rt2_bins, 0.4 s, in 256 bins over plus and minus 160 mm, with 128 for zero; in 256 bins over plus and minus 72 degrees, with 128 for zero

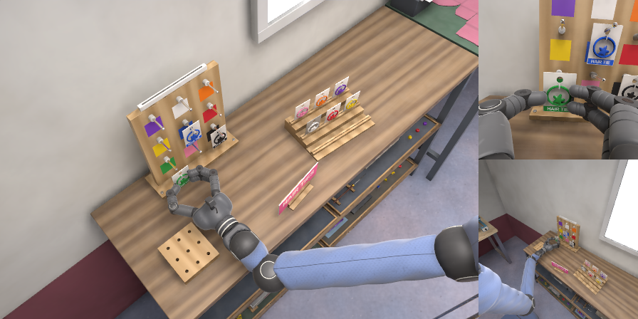R 861 -38 84, 98 -19 1, -19 -98 0, 34, tips 0 -30 158, 15 26 160, -15 27 160. Base. Camera 340 300 1069, 37 -41 -83, -79 -61 -5

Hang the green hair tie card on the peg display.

0 144 125 128 128 128 128 204 128 128 128 128 128 128 128 128 128 128 128 128
